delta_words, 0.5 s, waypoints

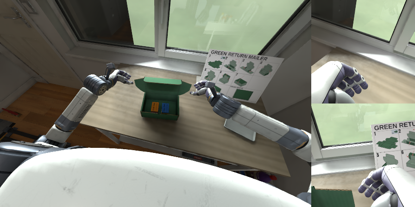R 220 454 391, -51 71 49, 58 -14 80, 40, tips 15 19 125, 21 74 125, 4 74 126, -12 75 122, -27 77 109. L -158 458 472, 68 67 30, 40 0 -92, 39, tips 15 -20 124, 21 -74 125, 4 -74 125, -12 -75 121, -27 -77 109. Base. Head 10 57. Camera 1376, 0 84 54, 100 0 0

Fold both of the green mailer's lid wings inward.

R right 16 down 4 away 36 tipnear 4 tipleft 8 open 1t500500500i500499500m500500500r500499500l500500500 L right 1 down 1 open 1t500500500i500499500m500500500r500500500l500500500 B500500500 E501499
